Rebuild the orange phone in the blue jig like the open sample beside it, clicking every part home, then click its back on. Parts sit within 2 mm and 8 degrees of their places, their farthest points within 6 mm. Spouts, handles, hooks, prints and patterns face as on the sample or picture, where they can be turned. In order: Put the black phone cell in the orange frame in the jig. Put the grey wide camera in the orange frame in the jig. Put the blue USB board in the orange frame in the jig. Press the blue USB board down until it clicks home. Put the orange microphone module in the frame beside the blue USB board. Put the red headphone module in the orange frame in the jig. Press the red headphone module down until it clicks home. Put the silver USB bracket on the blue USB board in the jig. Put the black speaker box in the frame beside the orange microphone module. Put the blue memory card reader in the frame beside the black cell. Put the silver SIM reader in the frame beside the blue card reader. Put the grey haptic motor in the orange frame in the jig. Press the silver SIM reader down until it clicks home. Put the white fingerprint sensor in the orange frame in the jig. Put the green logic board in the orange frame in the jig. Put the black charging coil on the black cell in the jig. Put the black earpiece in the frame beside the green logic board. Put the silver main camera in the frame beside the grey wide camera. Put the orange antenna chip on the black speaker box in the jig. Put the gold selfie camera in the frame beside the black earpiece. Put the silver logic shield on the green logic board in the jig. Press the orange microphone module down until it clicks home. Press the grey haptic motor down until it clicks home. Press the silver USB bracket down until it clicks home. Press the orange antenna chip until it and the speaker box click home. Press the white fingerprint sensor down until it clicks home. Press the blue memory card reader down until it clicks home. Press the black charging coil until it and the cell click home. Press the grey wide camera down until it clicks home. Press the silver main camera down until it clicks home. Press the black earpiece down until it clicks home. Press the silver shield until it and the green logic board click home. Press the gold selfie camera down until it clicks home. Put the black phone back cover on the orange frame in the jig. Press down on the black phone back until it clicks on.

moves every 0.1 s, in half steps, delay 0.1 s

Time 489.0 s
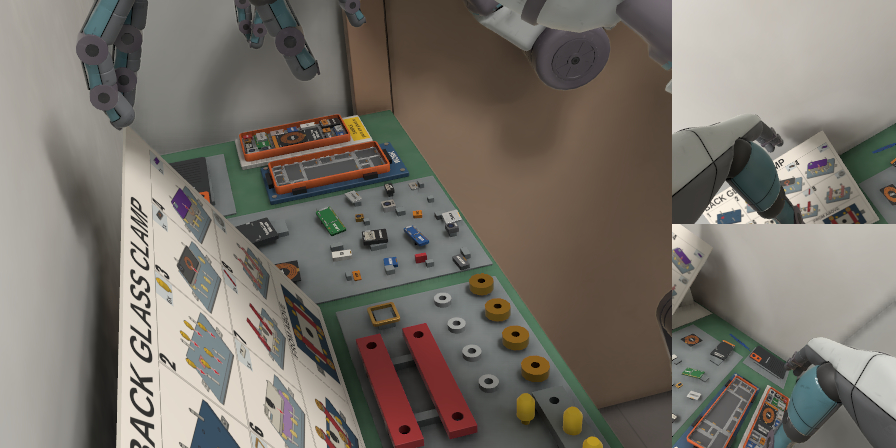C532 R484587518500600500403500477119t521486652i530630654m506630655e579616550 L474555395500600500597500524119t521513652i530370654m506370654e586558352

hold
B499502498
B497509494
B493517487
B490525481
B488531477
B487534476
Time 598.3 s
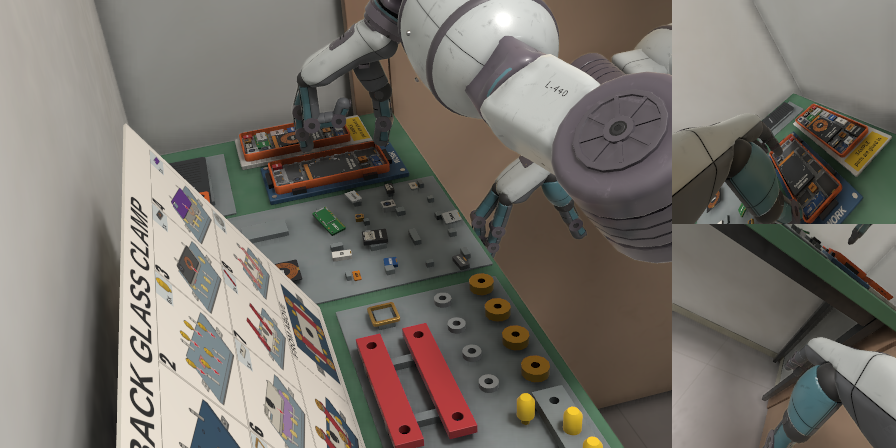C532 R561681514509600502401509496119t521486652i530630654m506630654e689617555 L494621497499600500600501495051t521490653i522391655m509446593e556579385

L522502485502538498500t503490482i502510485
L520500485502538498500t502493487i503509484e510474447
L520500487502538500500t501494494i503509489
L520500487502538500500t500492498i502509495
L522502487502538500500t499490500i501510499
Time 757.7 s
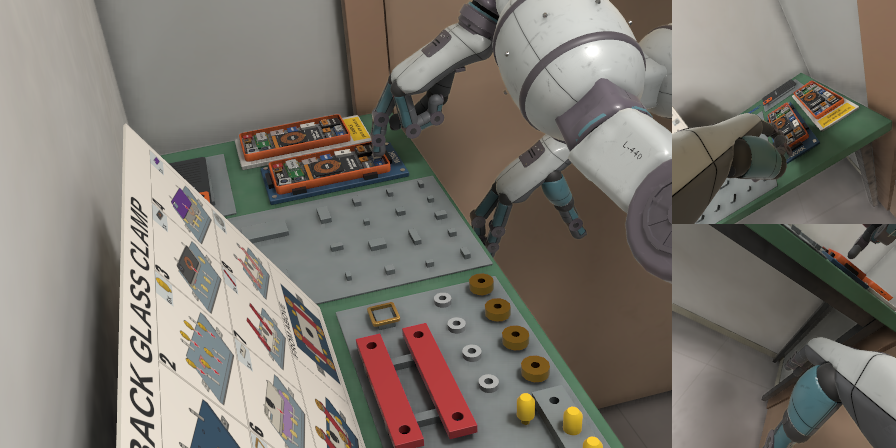C532 R561681514509600502401509496119t521486652i530630654m506630654e689617555 L523628501500600500598500522000t545404617i539373653m507450581e576604399

L505514505
L510528499
L518544499e518510490
L518542499
hold
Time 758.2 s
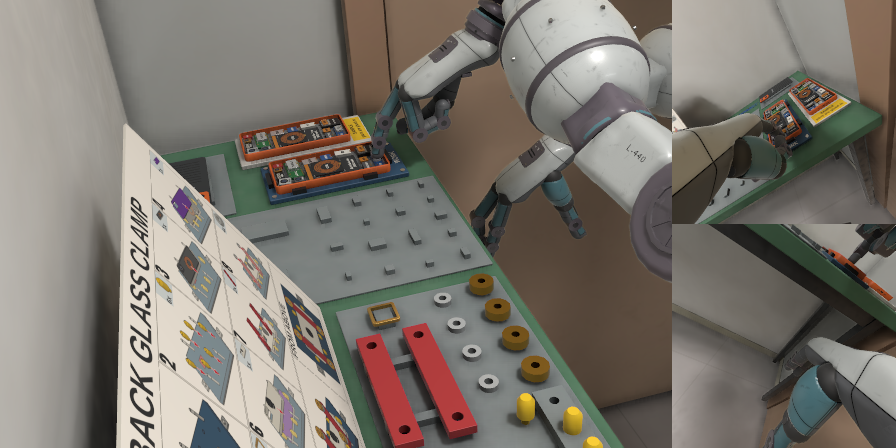C532 R561681514509600502401509496119t521486652i530630654m506630654e689617555 L525631503499600500598501522000t545404617i540360648m507450581e578605400

L494506497i500505502
L482476499i499507503
L480462499i499508504
L488462500i499507503
L498476500i499503502
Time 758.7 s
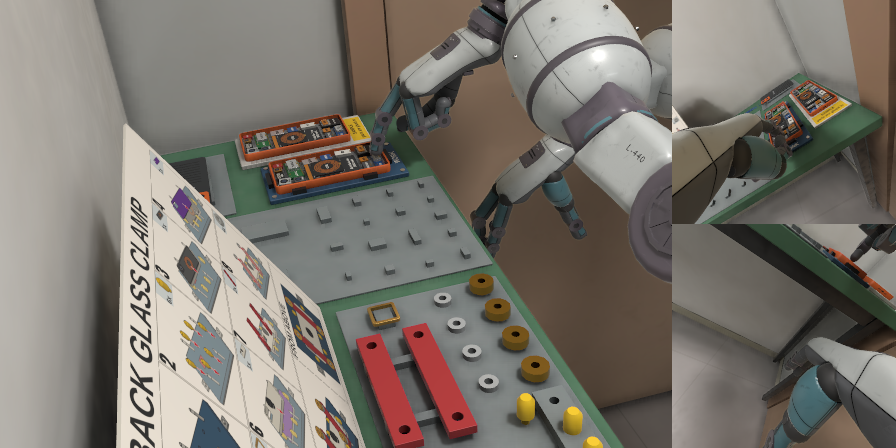C532 R561681514509600502401509496119t521486652i530630654m506630654e689617555 L524629503498600500598502522000t545404617i541362648m507450581e577605400

Li500501500
Li500499500
hold
Li500499500
hold
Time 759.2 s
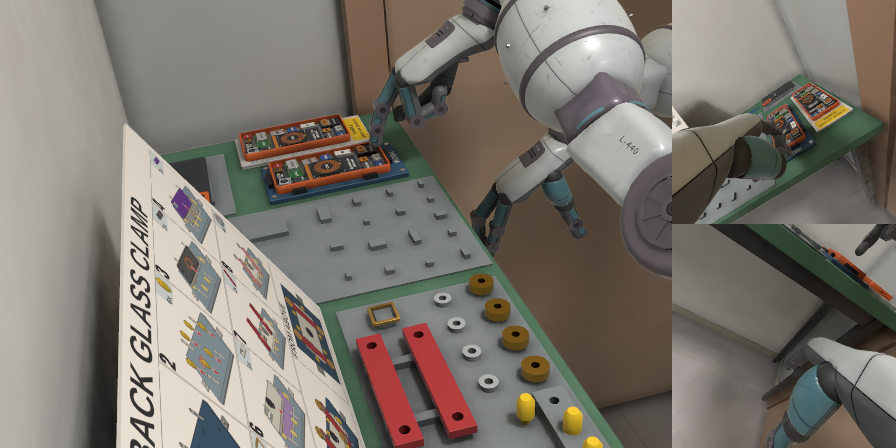C532 R561681514509600502401509496119t521486652i530630654m506630654e689617555 L524626503500600500598500522000t545404617i540364650m507450581e576604401

hold
L492504513
L480510529e484494526
L474510537
L478510529
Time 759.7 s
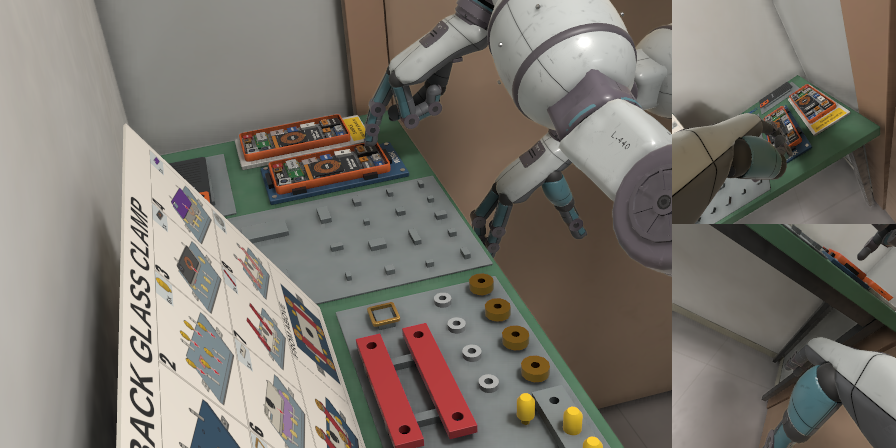C532 R561681513509600502401509496119t521486652i530630654m506630654e689617555 L521627507500600500598500522000t545404617i540364650m507450581e574604404

L488510516
L495514505
L506524501
L514538500
L520550499i500501500
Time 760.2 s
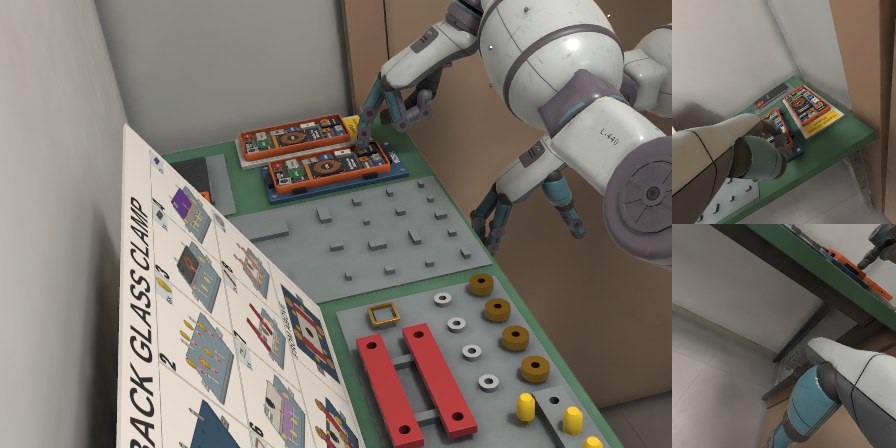C532 R561681513509600502401509496119t521486652i530630654m506630654e689617555 L519630510499600500598500522000t545404617i540362649m507450581e574604407

L523560497e524514489
L519558497i500506503
Li500510505
L492520497i499515507
L476488497i498518509
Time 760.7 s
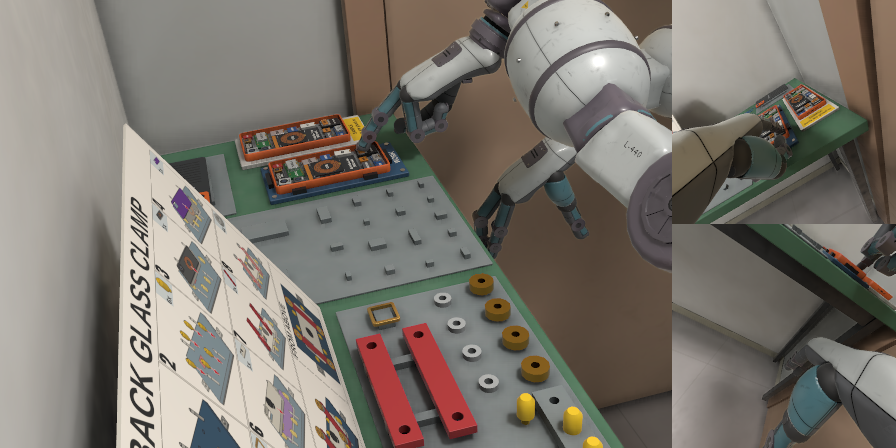C532 R562681513509600502401509496119t521486652i530630654m506630654e689617555 L523635510491600501597509522000t545404617i542347641m507450581e578606405

L470470498i498519509
L476462499i498518507e471482516
L476470497500504488500i498516505e473480504
L467480491499512494500i499507502
L462496486499514496500i500496499
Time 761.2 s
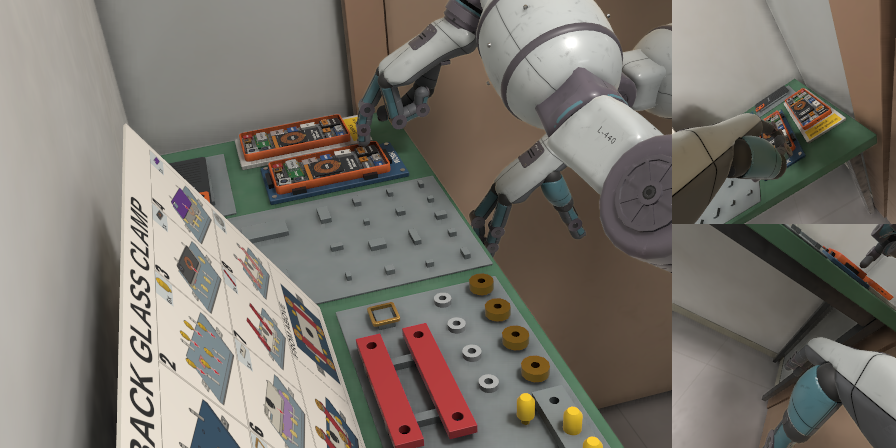C532 R561681514509600502401509496119t521486652i530630654m506630654e689617555 L517628509499600500598501520000t545404617i539373652m507450581e573603406

L465506489500512498500i501491497
L479512493500508498500i501492498
L492514497
L502512500
L504510501
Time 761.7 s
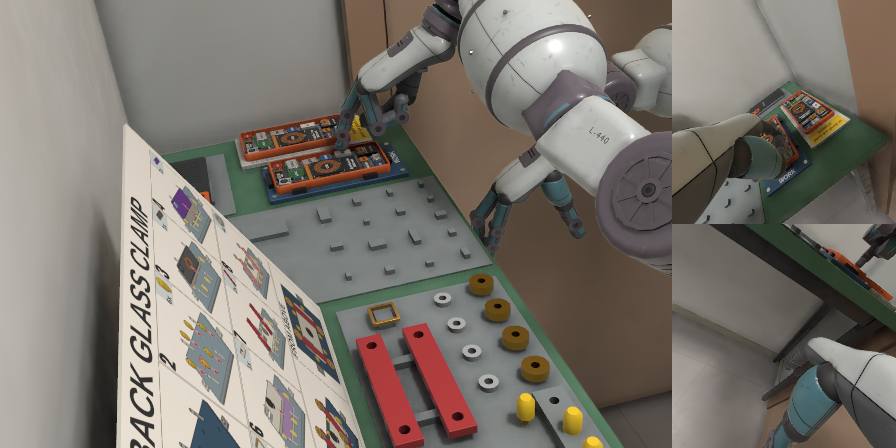C532 R561681514509600502401509496119t521486652i530630654m506630654e689617555 L511630507500600500599500512000t545404617i540364650m507450581e570600403

L503508505502494500500
L505508509500488500500
L504508511500486500500
L503508508500488500500
L505514505500492498500i500501500
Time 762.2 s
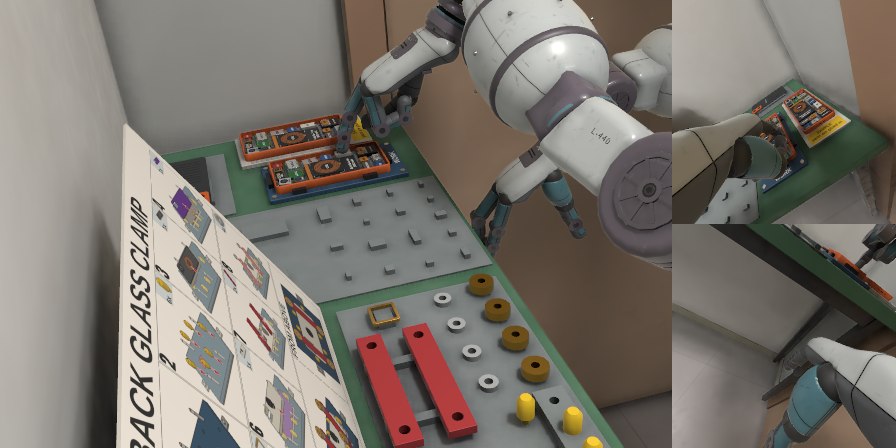C532 R561681514509600502401509496119t521486652i530630654m506630654e689617555 L512631509499600500598501521000t545404617i540362649m507450581e572602406

L508522501e505504505
L512534500i499503501e508506497
L516546498i499506502e515510494
L514546498
L508540497i499509503
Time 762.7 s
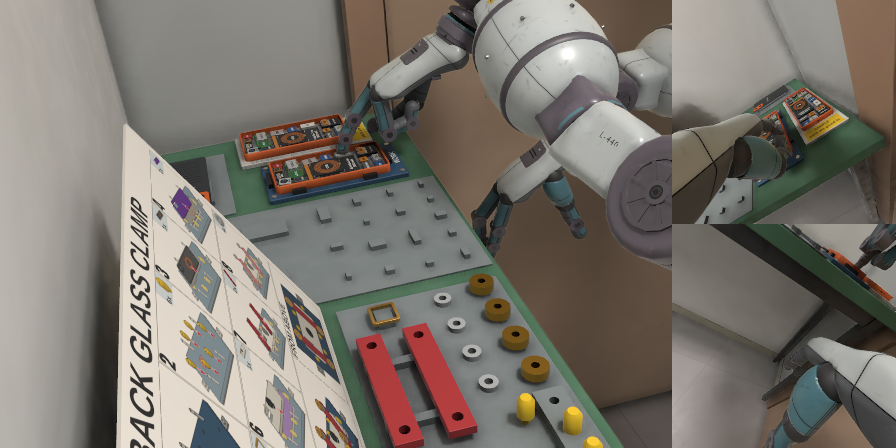C532 R562681513509600502401509496119t521486652i530630654m506630654e689617555 L514634510495600501597505522000t545404617i541353644m507450581e573603406

L494516497i498513506
L482492497i498516507
L478474499i498518508
L482468499i498515506
L492468501i498513505
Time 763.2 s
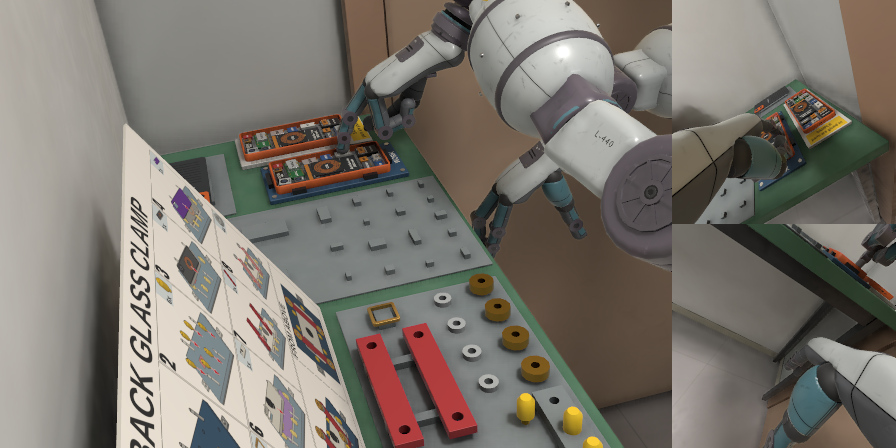C532 R561681514509600502401510496119t521486652i530630654m506630654e689617555 L512631509497600500598503522000t545404617i540363649m507450581e573603406

L496470499i499504502e483486508
L500480500i501496499
Li501493498
Li501494498
hold
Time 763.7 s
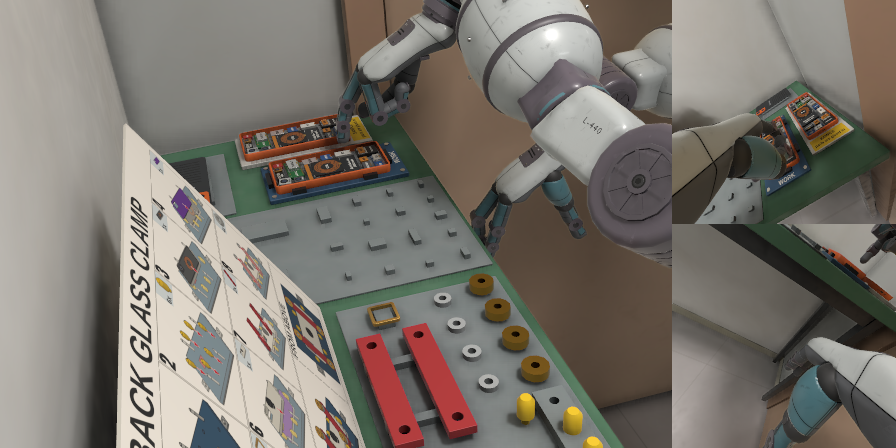C532 R561681514509600502401509496119t521486652i530630654m506630654e689617555 L512626509500600500598500522000t545404617i540366650m507450581e570601408

hold
L486506496
L471512492
L467516489
L475516492
L488514496
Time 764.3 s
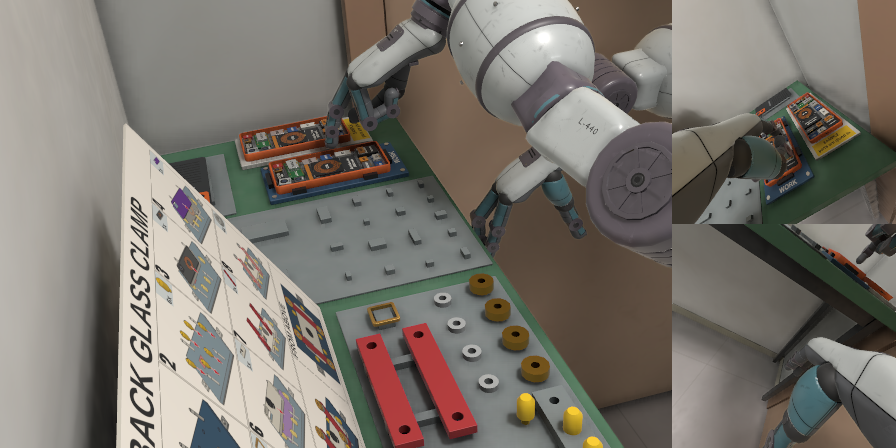C532 R561681514509600502401509496119t521486652i530630654m506630654e689617555 L507628508500600500598500522000t545404617i540364650m507450581e569600407

L498516500
L508524499
L512532500
L516538498e513510492
L516544498e513510494
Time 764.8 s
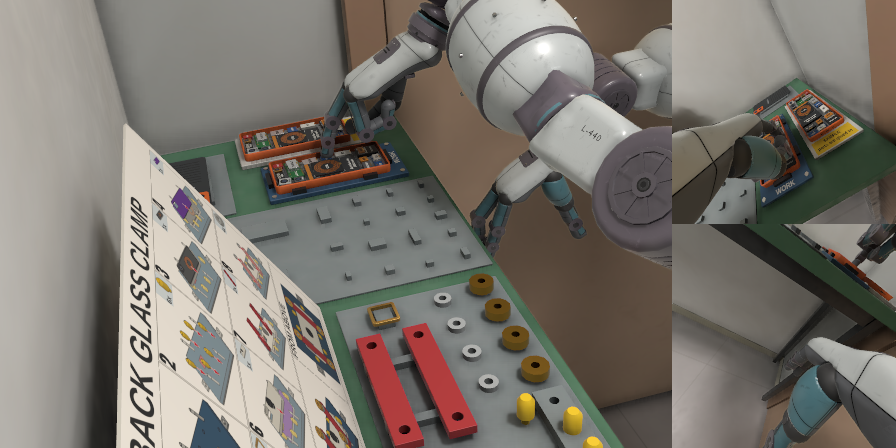C532 R561681514509600502401509496119t521486652i530630654m506630654e689617555 L507632508499600500598501522000t545404617i541362648m507450581e571601407

L510542497i500504502
L502532498i499510505
L490508497i498514506
L482488497i498515507
L480476499i498515506
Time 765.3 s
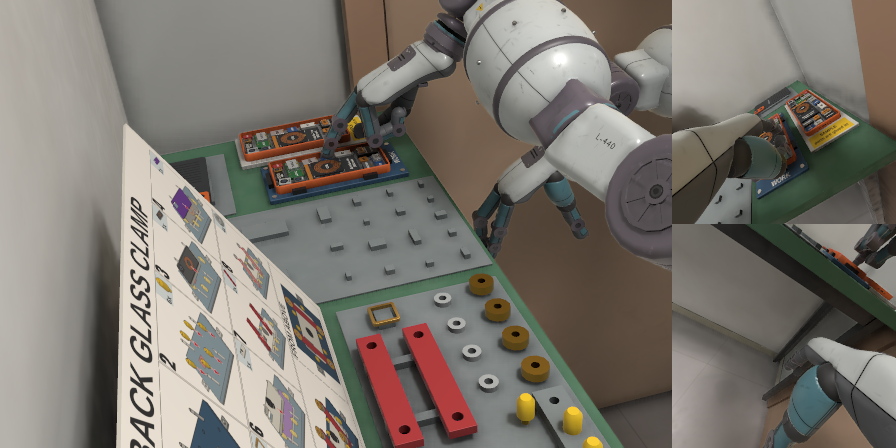C532 R562681514509600502401509496119t521486652i530630654m506630654e689617555 L508634508493600501597506522000t545404617i542355646m507450581e572602405

L486470498i498511505
L495474491i498508503
L501478480i499500500e492488487
L505490468i500495498e498492473
L503496464
